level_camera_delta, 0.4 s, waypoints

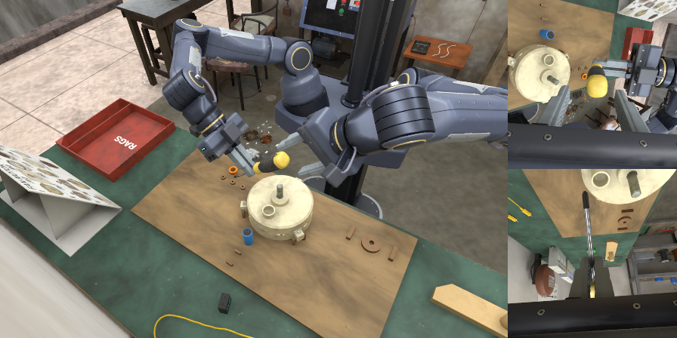R -42 541 478, 58 71 -40, 56 0 83, 5. L 49 445 418, -58 72 39, -59 -70 40, 56. Base. Camera 1673, -5 75 66, 100 7 0

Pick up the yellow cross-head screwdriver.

R500500500500500500495 L495497502500500501500 B500501500
